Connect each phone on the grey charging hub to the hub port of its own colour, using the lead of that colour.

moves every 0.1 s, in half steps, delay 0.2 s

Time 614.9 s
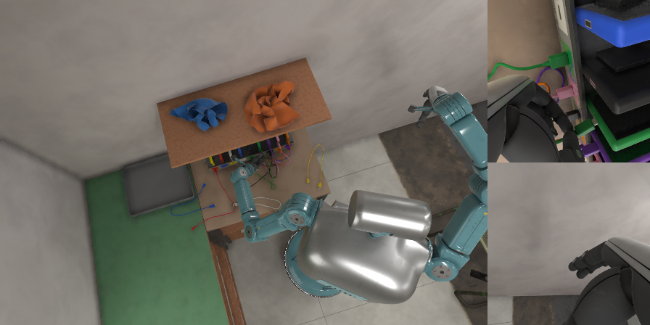C571 R629751375500600500538500592096t515488623i521606624m504606625e660741305 L493891393567502574499400504000t518460606i519444608m506456571e484855290

L501502497t500502500i500497500
Lt500503500i499497500
Lt500506501i499495500m500500501
Lt500506500i499497500m500500502
hold
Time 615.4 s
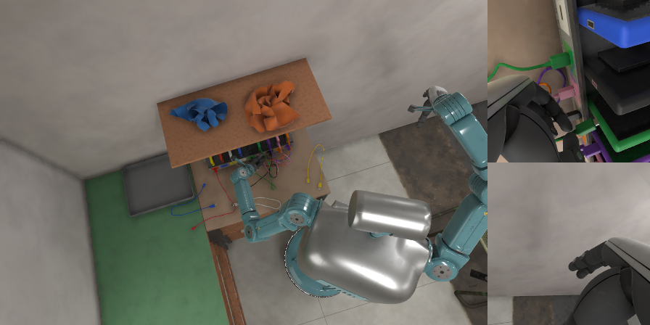C571 R629751375500600500538500592096t515488623i521606624m504606625e660741305 L493891393567502574499400504000t517463606i518440608m506456572e484855290

hold
L503502501m500500501
L505504504t500501500
L506504506
L505504504
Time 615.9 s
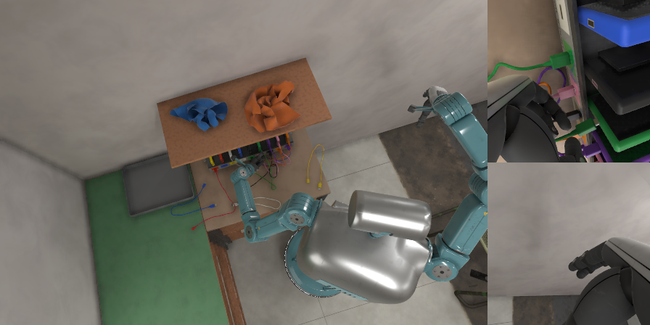C571 R629751375500600500538500592096t515488623i521606624m504606625e660741305 L493892393567502574499400504004t517467606i518438608m506456574e484855290

hold
L501500502
hold
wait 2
L499500498500512500500
L497500499500524500500
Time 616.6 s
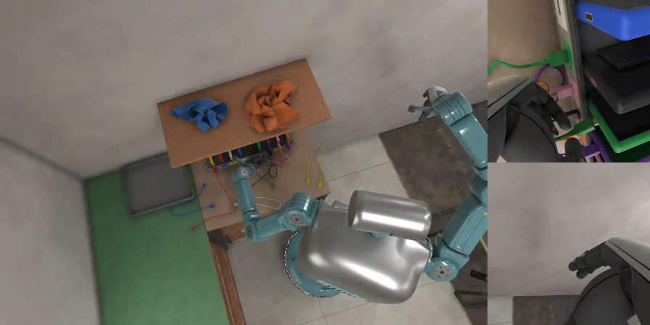C571 R629751375500600500538500592096t515488623i521606624m504606625e660741305 L494892394567502574499400504005t517468606i518438608m506456574e484855290

L498502501500530500500
L498502501500530500500
L497500499500530500500
L499500498500528500500
L499500498500516500500
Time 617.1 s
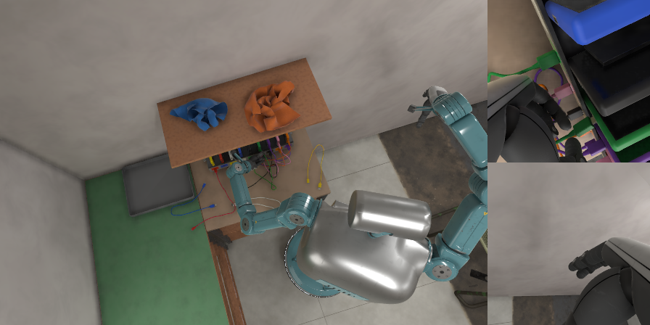C571 R629751375500600500538500592096t515488623i521606624m504606625e660741305 L494893393583502556500400504005t517468606i518438608m506456574e479852299

L500500500500506500500
hold
hold
hold
L503500501
L504502502t500498500i500503500
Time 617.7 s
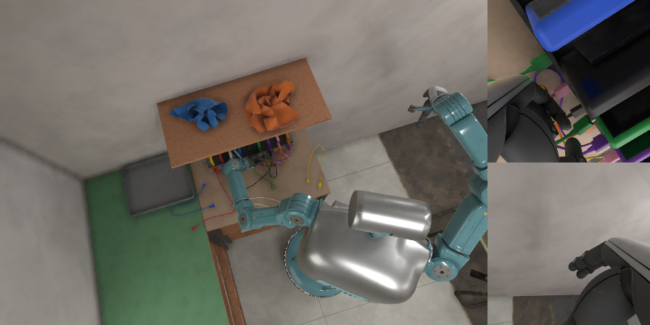C571 R629751375500600500538500592096t515488623i521606624m504606625e660741305 L494892393587502549500400504005t517468606i518438608m506456574e478851303

L504502502t500495500i500505500
L499500503
L499500503i501505500
L499500503i501505500
Lt500499500i501505500
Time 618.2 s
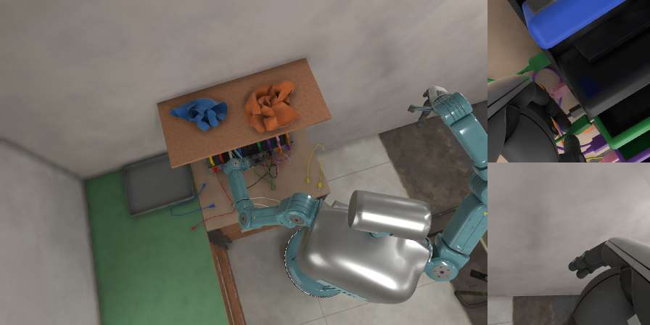C571 R629751375500600500538500592096t515488623i521606624m504606625e660741305 L494893393587502549500400504000t517463606i518443608m506456574e478851303

Lt500498500i500500499
Lt500500499i500502498
Lt501496497i501506496m500500498
Lt502493496i502510495m500500497
Lt502492496i502510495m500500497
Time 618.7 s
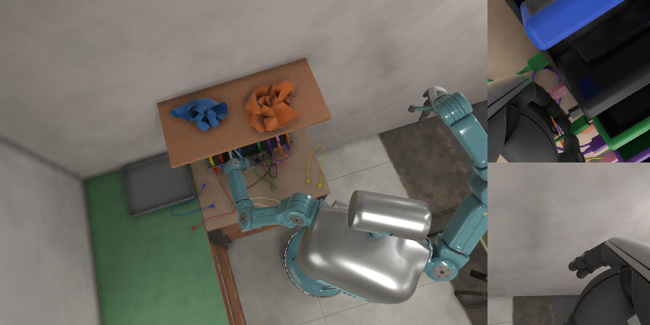C571 R629751375500600500538500592096t515488623i521606624m504606625e660741305 L495893393587502549500400504000t517463606i519445608m506456574e478851303

L498500501t501492496i501509495m500500497
Lt501491496i500509495m500500497
Lm500500497
L497498502503498501500t501492496m500500497
L494496499503494501500m500500497
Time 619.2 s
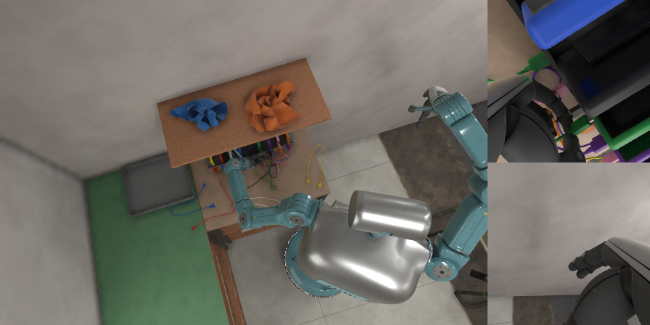C571 R629751375500600500538500592096t515488623i521606624m504606625e660741305 L495893393587502549500400504000t518462606i521448607m506456569e478851303

L492496498502492499500m500500497
L492496498502490499500m500500497
L491496501503488501500m500500497
L491496501501490502500m500499498
L494496502501492502500i500508495
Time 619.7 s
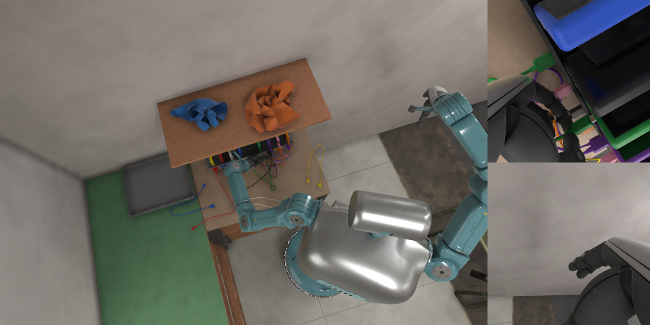C571 R629751375500600500538500592096t515488623i521606624m504606625e660741305 L493892393584501555499400503000t518462606i521448607m506456565e479852300

hold
L495498503
hold
hold
L497498507501498502500t501491495i500510494
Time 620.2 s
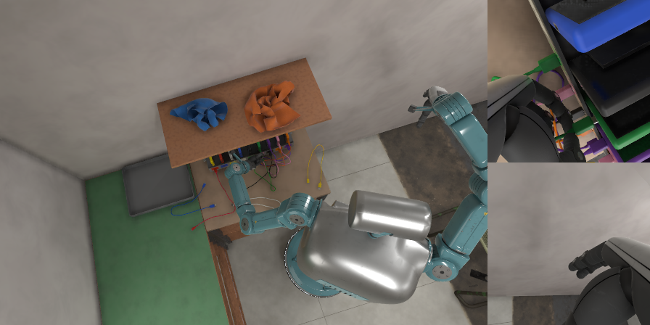C571 R629751375500600500538500592096t515488623i521606624m504606625e660741305 L493892392581501558500400503000t518462606i521448607m506455563e479852297

L497498509501496502500t501489494i500511493
L497496509502494503500
L497496509501492504500
L495496511501492504500m500500499
L494496513499494503500
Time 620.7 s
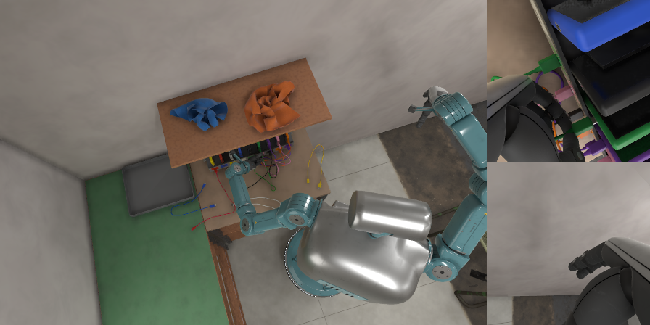C571 R629751375500600500538500592096t515488623i521606624m504606625e660741305 L493892393579503561501400503000t518462605i520448607m506455563e480853296

L494496513501496502500
hold
hold
L493496512503498493500
L494496513506498487500
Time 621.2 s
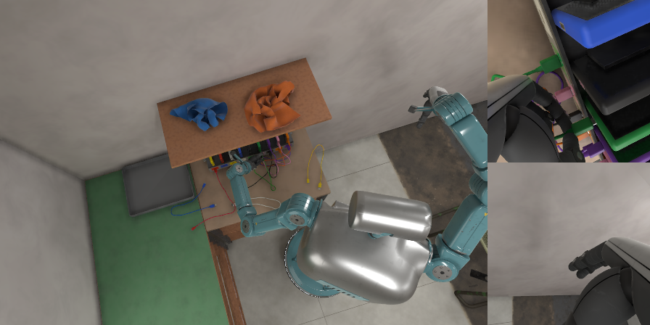C571 R629751375500600500538500592096t515488623i521606624m504606625e660741305 L492892393577504563502400503000t518462605i520448607m506455562e480853295

L494496516508500483500
L494496516508500483500
L493494514507500488500
hold
hold
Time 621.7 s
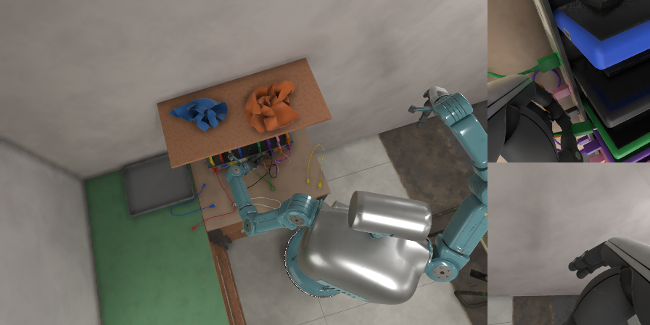C571 R629751375500600500538500592096t515488623i521606624m504606625e660741305 L492892394577492564490400500000t516460604i520448607m506455562e482855297

hold
L498494511499498503500
L497492509497498507500
L497492507496498508500
L497492507494498506500
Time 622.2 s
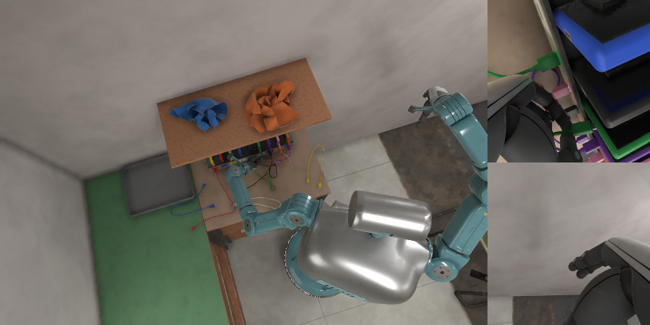C571 R629751375500600500538500592096t515488623i521606624m504606625e660741305 L492891394576492564490400500000t516460604i520448607m506455562e482855297

L499494506
L498496504499500503500
hold
hold
L498494504498500501500
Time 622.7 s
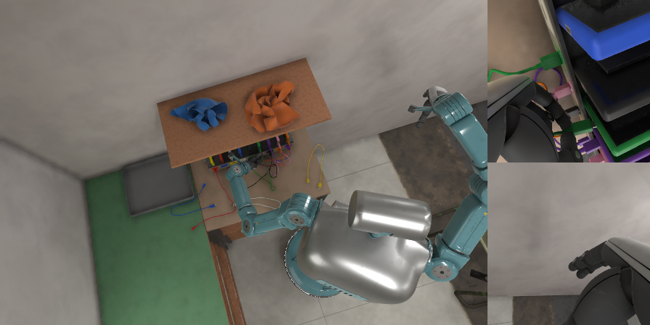C571 R629751375500600500538500592096t515488623i521606624m504606625e660741305 L492891393576497565494400503000t516460604i520448607m506455562e481854296

L499492506494500502500
L499492506494500502500
L497492507494500502500
L497494509
L496494512
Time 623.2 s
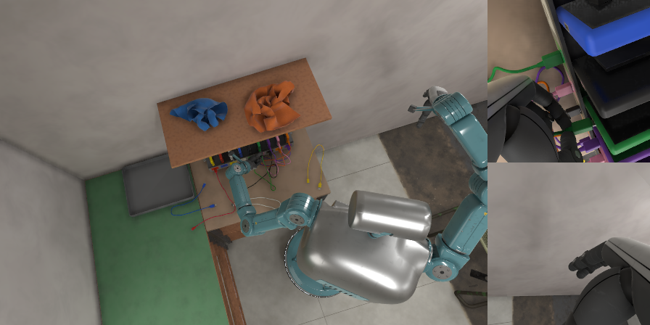C571 R629751375500600500538500592096t515488623i521606624m504606625e660741305 L492890393576500565494400507000t517459604i520448607m506455562e480853296

L494494513
L494494516
hold
hold
hold
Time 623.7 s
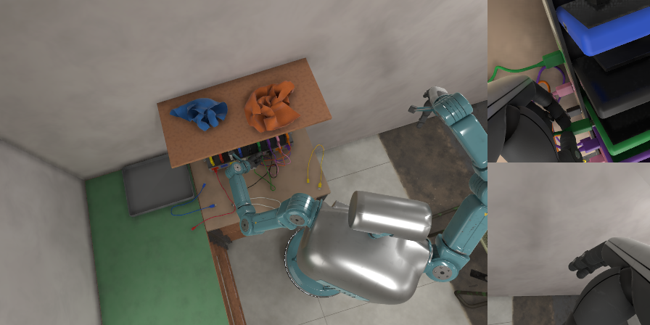C571 R629751375500600500538500592096t515488623i521606624m504606625e660741305 L492890394576502565494401509000t516459604i520448607m506455562e479852297

L494490516497500499500
L492488517492500498500
L492490520
L491492523
L491490526
L492492524
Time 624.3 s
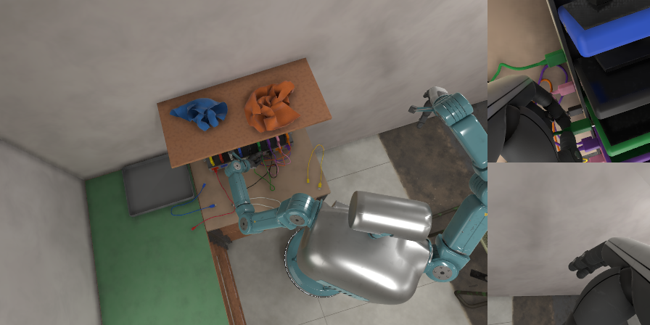C571 R629751375500600500538500592096t515488623i521606624m504606625e660741305 L492890394576504565493401514000t516459604i520448607m506455562e478851298

L491492523
L491492526
hold
hold
L491498516512496507500t503493497
L494504509519494511500t503497499i501507496m500500503
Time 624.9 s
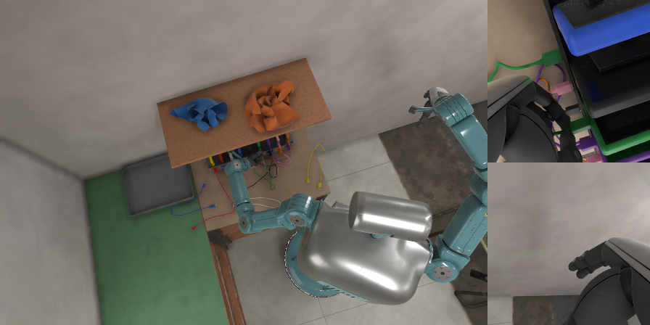C571 R629751374500600500538500592096t515488623i521606624m504606625e660741305 L492890395576504565493401515000t516459603i520447607m506455562e478851299

L496508501517496510500t502504502i500497499m500501506
L496508493t501509503i499491501m500503509
L492506488t500509503i498489501m500502508
L488504482i498491501m500499507
L483500475498506501500t500503500i499496500m500498504
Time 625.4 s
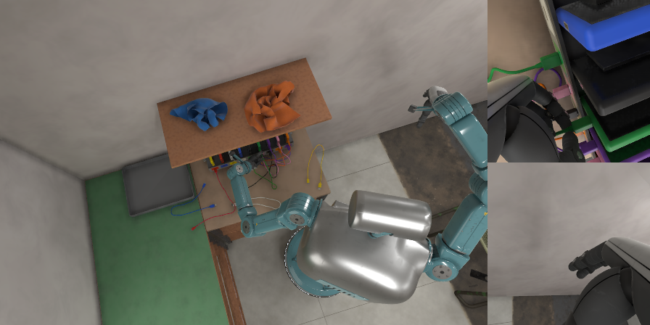C571 R629751375500600500538500592096t515488623i521606624m504606625e660741305 L492891394573502568498400505000t518463605i520444607m506457568e481853294

L482494469497512502500i499500500
L487486466496530508500
L497480466493548512500i500501500
L504476466494558516500i500501500
L507474467495564518500
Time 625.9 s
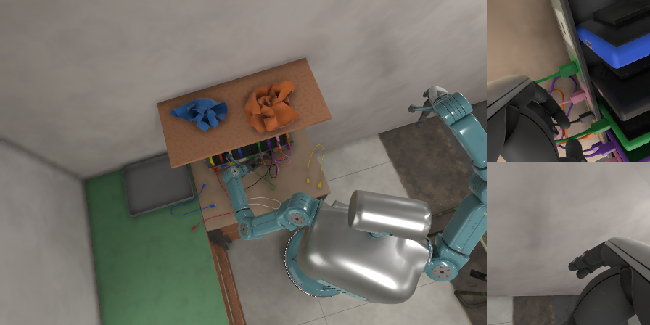C571 R629751375500600500538500592096t515488623i521606624m504606625e660741305 L489890387580505560502400507007t518469606i518436608m506456574e477850292

L505478468498566518500
L500482471502566518500t500501500i500499500
L495490474507566517500
L492496477511566517500
L490498478514566514500
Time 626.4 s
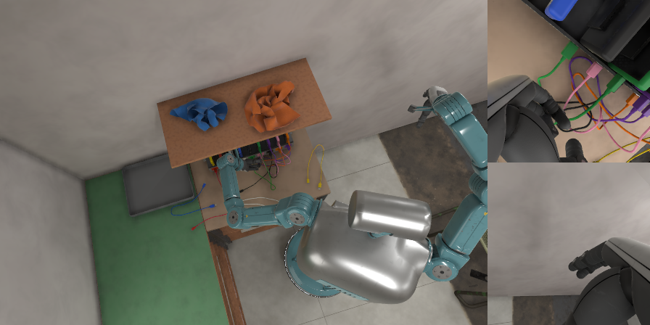C571 R629751375500600500538500592096t515488623i521606624m504606625e660741305 L490885376597522502522403501008t518469606i518437608m506456575e465837305

L490500478518566512500
L491500480519566511500
L491500480519566511500
L490500478520566508500
L490500478519564504500
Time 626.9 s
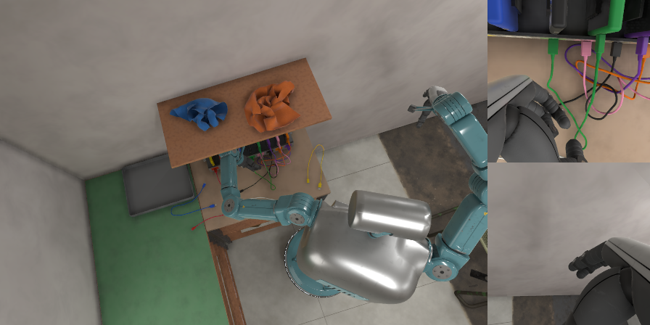C571 R629751375500600500538500592096t515488623i521606624m504606625e660741305 L487885368583536456527407475008t518470606i518436608m506456575e462832312

L492500477522564500500
L492500477523564499500
L492500477522566497500
L491498480521566496500
L493498478519564492500
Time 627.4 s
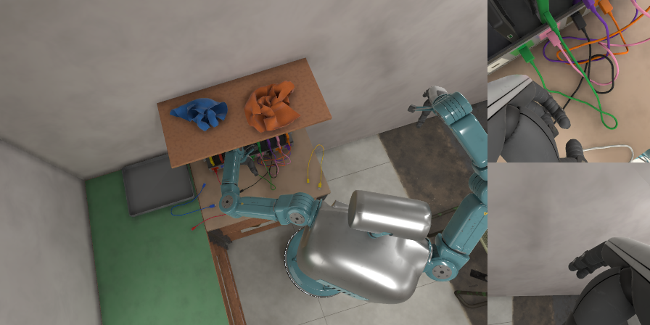C571 R629751375500600500538500592096t515488623i521606624m504606625e660741305 L483885361545550426506416446008t518470606i518436608m506456575e460828313

L492500477519564489500e492488488
L492500477518564488500
L492500477517564486500
L493500476513564484500
L493500476512564482500
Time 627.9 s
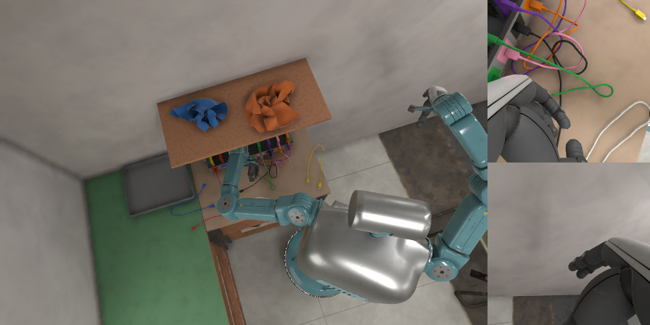C571 R629751375500600500538500592096t515488623i521606624m504606625e660741305 L479886355503563423466428440008t518470606i518436608m506456575e458825309

L492500477511564481500
L490500475508564480500
L492500474505564479500
L493498476503564479500
L493500476500564478500
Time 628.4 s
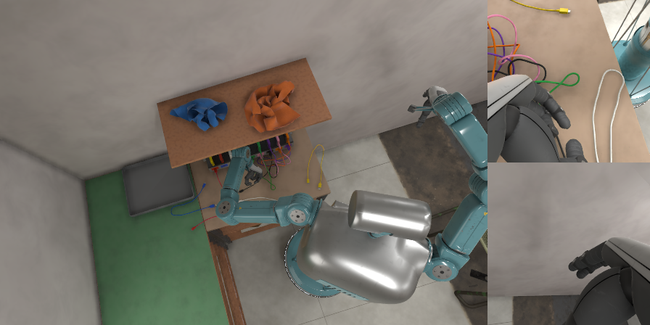C571 R629751375500600500538500592096t515488623i521606624m504606625e660741305 L476886349473573438426443464008t518470606i518436608m506456575e457824305

L490500475498564479500
L490500475496564479500
L492498474494564477500
L492500474491564480500
L492500474489564481500
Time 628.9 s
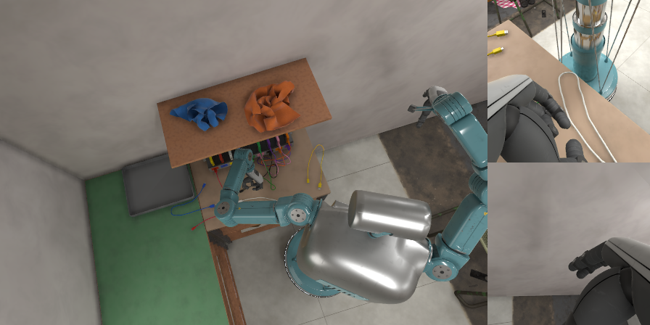C571 R629751375500600500538500592096t515488623i521606624m504606625e660741305 L473886343457581461410461519008t518470606i518436608m506456575e456821304

L490500475488564482500
L490500475484562484500
L489506476484562487500e494476523
L486512476483560490500e495476525
L478532481484554491500e498482530
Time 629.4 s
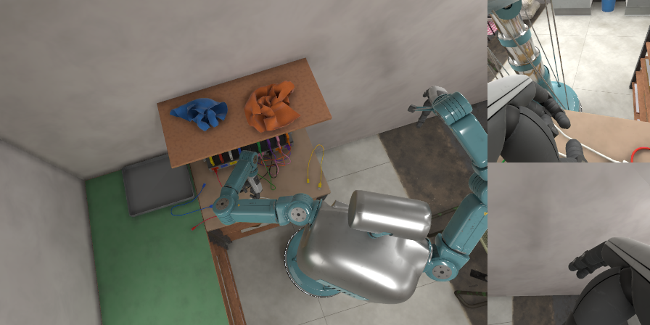C571 R629751375500600500538500592096t515488623i521606624m504606625e660741305 L471886338454586477427478565008t518470606i518436608m506456575e455818306

L469550487486546493500e502488539
L463564491487542494500e506494544
L461566492488540496500e510510537
L468556495491534497500
L478540496492524498500
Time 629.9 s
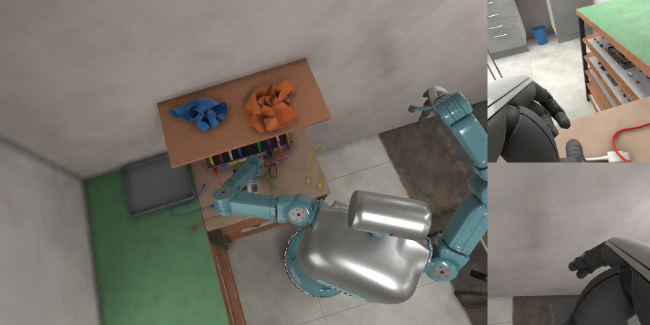C571 R629751375500600500538500592096t515488623i521606624m504606625e660741305 L464896333452587487465494593008t518470606i518436608m506456575e455813316

L489522495494512499500
hold
hold
hold
L497506499502502499500t499505501i499496500
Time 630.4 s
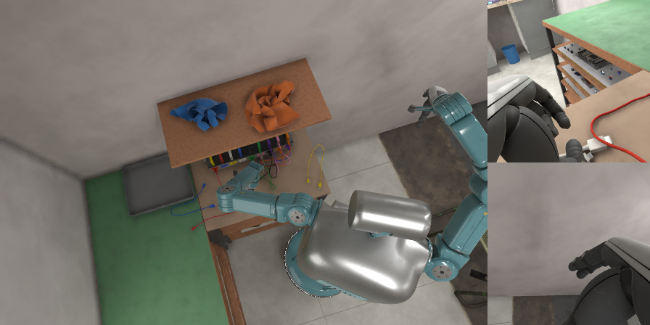C571 R629751375500600500538500592096t515488623i521606624m504606625e660741305 L459905332451587491483501598008t518470606i518436608m506456575e457818318

L494514499
L491522497500504500500t500504500
L488526496501506502500
L488528496501506502500
L489526495500506500500
L491522497
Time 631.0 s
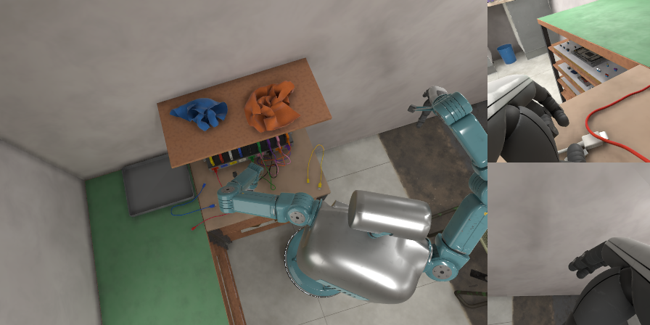C571 R629751375500600500538500592096t515488623i521606624m504606625e660741305 L457909332451587493486500599015t517474606i517432608m506456575e458820317

L491518497500502500500
L489514498
L490510499t500497500i501503499
L492506498t500498500m500500499
L492504498t500496499i501505498m500500497
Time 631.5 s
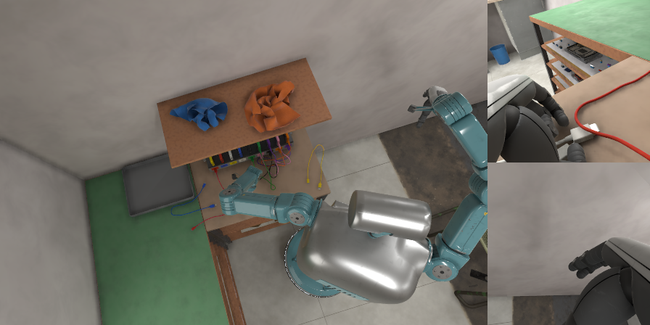C571 R629751375500600500538500592096t515488623i521606624m504606625e660741305 L455915331451587494488500599015t518475606i517432608m506456575e459824316

L493502500t500496498i500504498
L494502499t500495499i500504499m500500497
L494504499t500496499i500504499m500500497
Lt500497500m500500497
L497504499t500496499i500504499m500500497
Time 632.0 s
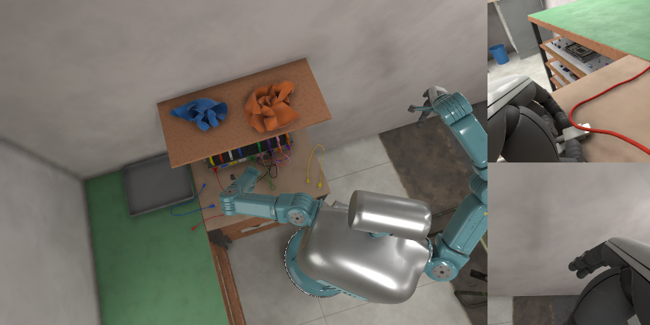C571 R629751375500600500538500592096t515488623i521606624m504606625e660741305 L453916331451587494488500599007t518469605i518438606m506456572e459824316

L499506498t501495499i501505499m500500497
Lt501494499i501506499m500500497
L500508500t500493498i501507498m500500497
Lt500493498m500500497
hold
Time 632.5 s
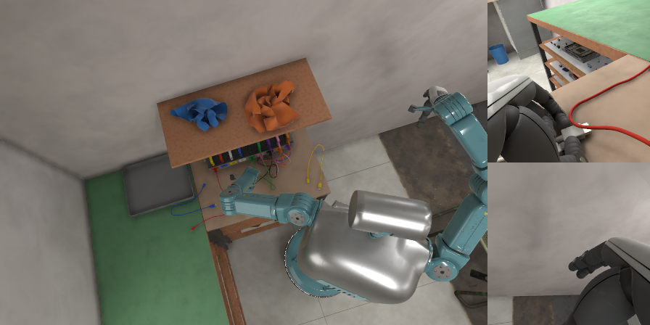C571 R629751375500600500538500592096t515488623i521606624m504606625e660741305 L452916331450587494489500599003t519467605i519440606m507456566e459825316

Lm500499498
hold
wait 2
Le499494510
Le499488520
L499508498
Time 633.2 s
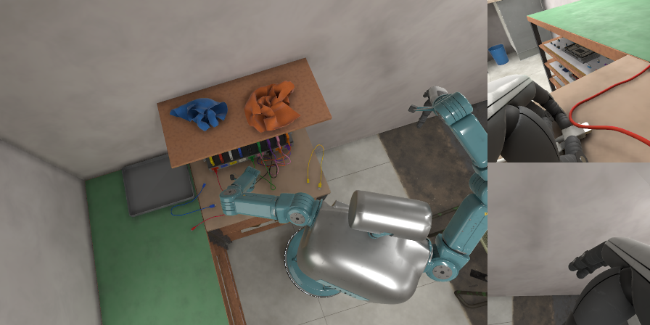C571 R629751375500600500538500592096t515488623i521606624m504606625e660741305 L452916331450587494489500599004t519466605i518440606m507455563e459825316

Le501496509
L499506498
L500502500
L503500501
L510496501
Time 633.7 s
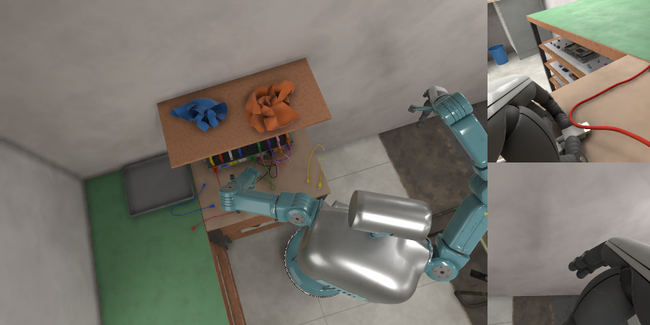C571 R629751375500600500538500592096t515488623i521606624m504606625e660741305 L452916331450587494489500599004t519466605i518440606m507455563e459822320

L518494502t500492497i501508497
L527492504t500494498i501506498
L531492503t500496499i501504499m500500499
L531486503500494500500t500497499
L528480503500484500500m500500501
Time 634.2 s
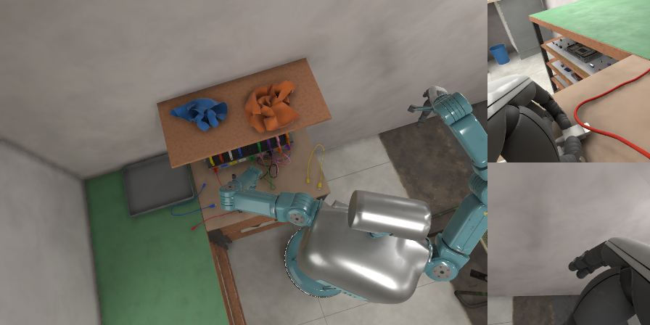C571 R629751375500600500538500592096t515488623i521606624m504606625e660741305 L456915331451587494488500599004t518466606i518440608m507455563e459822320

L521472503500466500500m500500501
L516466502500448500500
L512464504500438500500
L511464502499434498500
L511464502499432498500t500496498e489480483
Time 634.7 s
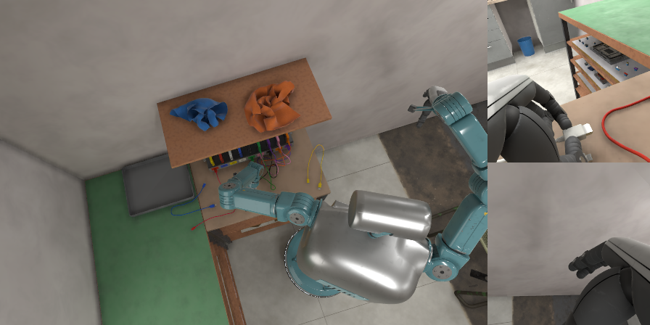C571 R629751375500600500538500592096t515488623i521606624m504606625e660741305 L463908332454587481461500592004t518466606i519440608m507455563e458817322

L511462502498432501500t500495497i500505497e489488469
L510464501498432501500t501494497i501506497
L508468502500434500500m500500499
L507474503500434500500
L506482506500432500500t500495498i501505497e500526435
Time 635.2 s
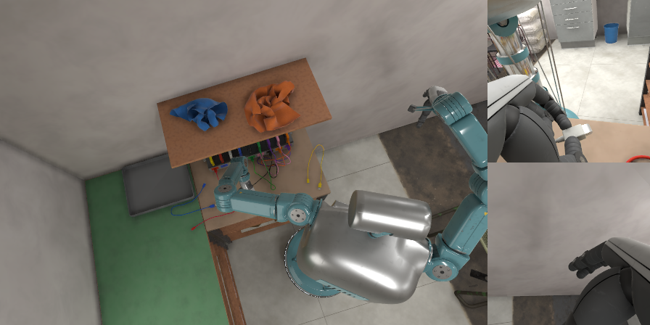C571 R629751375500600500538500592096t515488623i521606624m504606625e660741305 L466898331474587457415500553004t518466606i518440608m507455563e455813314

L506488506500432500500t500496499i500504498e504532437
L503492505500434500500e508532440
L503494505500434500500t500497499i500503498e513534436
L504494507500434500500m500500501
L504492507500432500500e509508438
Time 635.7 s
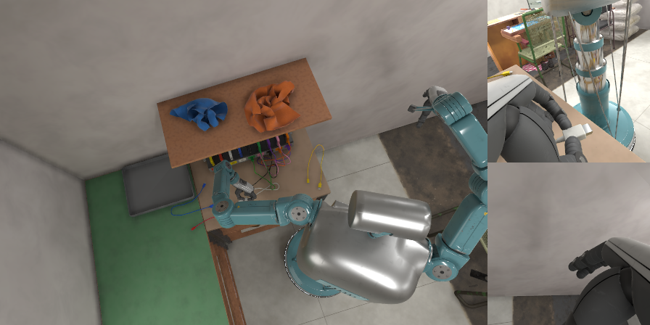C571 R629751375500600500538500592096t515488623i521606624m504606625e660741305 L469894332500587450400500500004t518467606i518440608m507455562e455818301

L505492504500432500500e510500436
L505494504500434500500e515502432
L505494504500434500500
L504492507500434500500
L503494508500432500500
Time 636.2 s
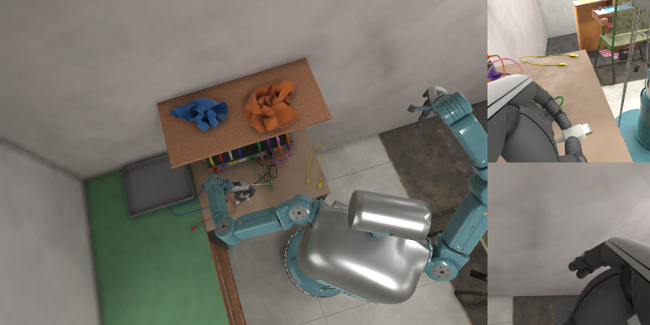C571 R629751375500600500538500592096t515488623i521606624m504606625e660741305 L471892334529586459418500442004t518467606i518440608m507455563e458822284

L502500513500432500500
L498504518500432500500t501496498i501504498e534504439
L497506524500434500500t500497499e532502447
L496508527500434500500e532504454
L496508527501432502500i500503499e533502456
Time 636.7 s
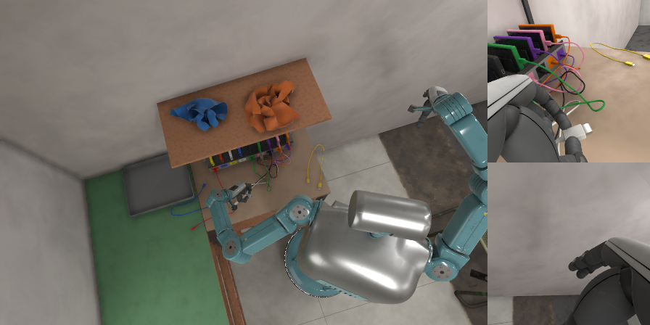C571 R629751375500600500538500592096t515488623i521606624m504606625e660741305 L472892338547586483466499406004t518467606i518440608m507455563e466823266

L496510527501432502500t500496498i500504498e528494459
L496510527500432500500t501495498i501505498e519488468
L496510527500434500500t501494497i501506497e515490476
L496506527503440501500t501493497m500500499e518504483
L498504526503446501500t501492497i501507497e547544480
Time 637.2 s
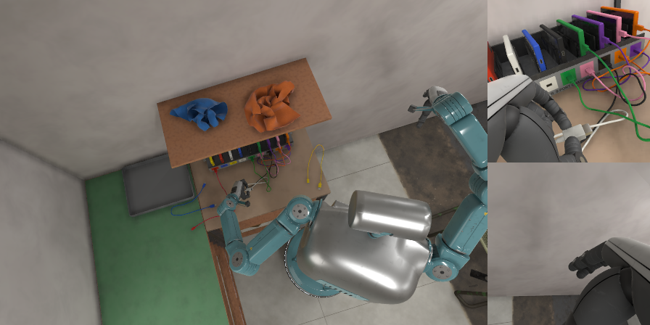C571 R629751375500600500538500592096t515488623i521606624m504606625e660741305 L471894346548587512526499404004t518466606i518440608m507455563e473822256

L498512523502444499500t501492496i502508496
L498526518500438500500t500495498i501505498
L501536512498436501500e646622513
L503536508498436501500e632594525
L502526506500438500500t501494497i501506497e612570534
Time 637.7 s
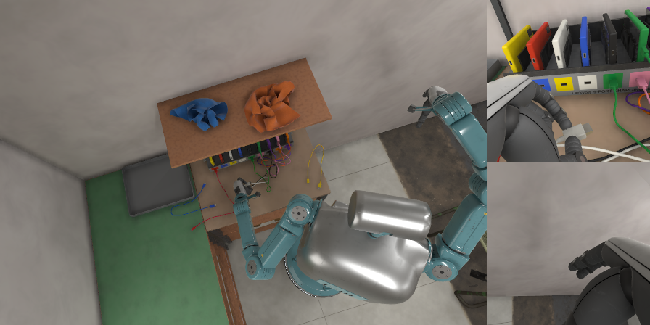C571 R629751375500600500538500592096t515488623i521606624m504606625e660741305 L470898353534586538575499434003t518466606i519440608m507455562e499844253

L499512506500456500500t501493496i501507496e577544528
Lt501492496i501508496e534518515
L497502499498496501500t500493497i501507497
Lt500496498i501504498
Lt500497499i501503498
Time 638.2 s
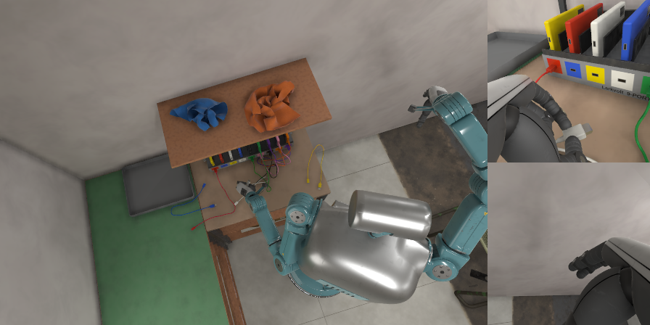C571 R629751375500600500538500592096t515488623i521606624m504606625e660741305 L470903355518586547594499466003t518466606i518440608m507455562e515854258

Lm500500501
Le491496494
Le467484486
Le441470480
Le431462479
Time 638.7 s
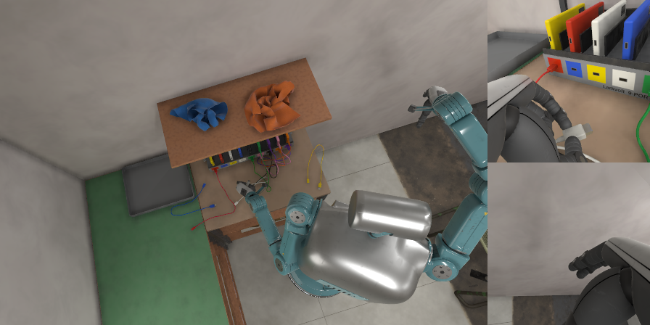C571 R629751375500600500538500592096t515488623i521606624m504606625e660741305 L470903355518587547594499466004t518466606i519440608m507455563e515854258

Le425458485
L502500499e425456492
Le426454497
L501500504500498500500e438464505
L499502513500492500500e470494516
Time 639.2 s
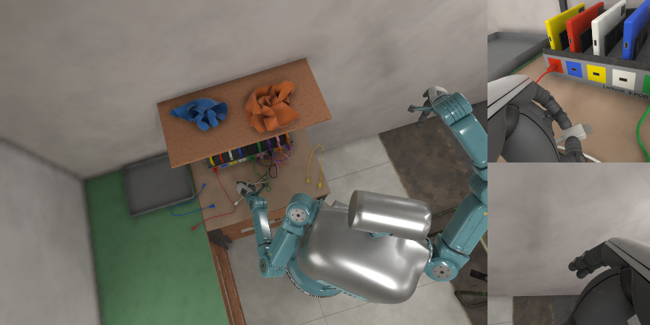C571 R629751375500600500538500592096t515488623i521606624m504606625e660741305 L470903355518587547594499466004t518466606i519440608m507455563e498845254

L497504524500484500500e500524524
L494504538500474500500e509542542
L493504548500468500500e506548556
L492506553500466500500e502548568
L492508553500464500500e506548573
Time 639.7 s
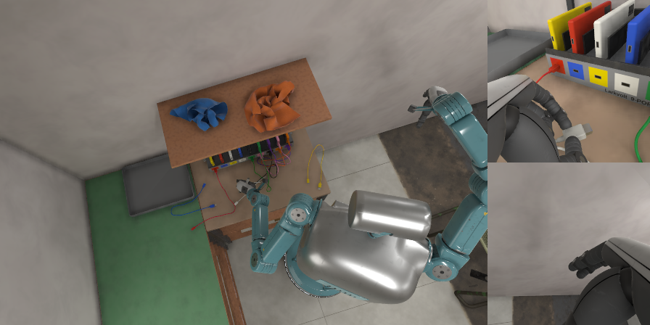C571 R629751375500600500538500592096t515488623i521606624m504606625e660741305 L469904360512587549597499476004t518466606i519440608m507455563e491845259

L493508550501464502500e519548574
L493512548501464502500e531548575
L494516545500464500500
L496516544500466500500
L496514541500472500500
